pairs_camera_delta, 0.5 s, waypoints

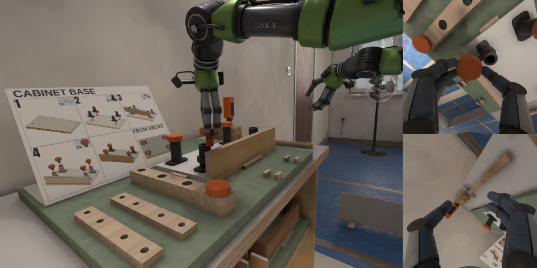R 438 -135 890, -34 60 72, -5 75 -66, 63, tips 0 -41 145, 12 40 147, -12 40 147. L 19 -18 559, 6 99 14, -15 -13 98, 40, tips 0 29 145, 12 -29 146, -12 -29 147. Base. Camera 1077, -6 -98 -18

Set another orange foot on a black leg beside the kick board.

R: position x=+0 y=+0 z=+0 thumb thumb_x=+0 thumb_y=+0 thumb_z=+0 index index_x=+0 index_y=+1 index_z=+0 middle middle_x=+0 middle_y=+0 middle_z=+0 | L: position x=+114 y=-40 z=+177 rotation rx=+0.3 ry=+0.0 rz=+0.0 grip=-15 thumb thumb_x=+0 thumb_y=-16 thumb_z=-4 index index_x=+0 index_y=+14 index_z=-3 middle middle_x=+0 middle_y=+14 middle_z=-3 | base forward=+0 left=+0 turn_left=+0.0
